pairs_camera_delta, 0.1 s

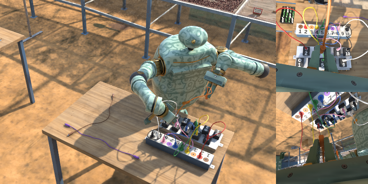R 171 134 1538, 49 38 79, -58 -53 62, 12. L 379 17 1719, -43 90 3, -77 -39 51, 12. Base. Camera 1341, 4 -79 -61

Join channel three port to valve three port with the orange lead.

R: position x=-1 y=+0 z=+0 rotation rx=-0.1 ry=+0.1 rz=+0.0 grip=-12 | L: position x=-1 y=+0 z=+0 rotation rx=+0.0 ry=+0.0 rz=-0.1 grip=-11 | base forward=+3 left=+9 turn_left=+4.2
